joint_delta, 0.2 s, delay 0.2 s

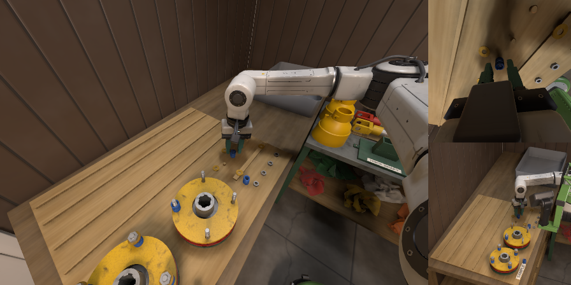R joints 86 87 -100 105 -96 81 -110, 687 -234 873, 0 0 -100, -77 -63 0, 32. Torso joints 375. Base. Camera 493 130 1300, 44 -56 -70, -79 -62 0

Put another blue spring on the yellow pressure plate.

R500480494495479499499468 T503 B500500500
